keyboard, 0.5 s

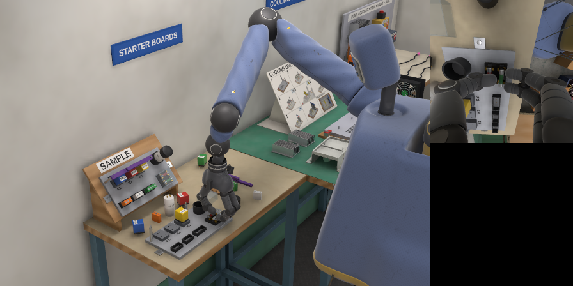R -4 1033 1530, -1 100 -1, 78 0 -63, 14, tips 0 -20 159, 15 16 160, -15 16 160. Camera 1069, -1 45 89, 100 1 0

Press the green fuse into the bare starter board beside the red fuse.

> r7 i1 x14 thumb 0 8 0 index 0 -8 0 middle 0 -6 0
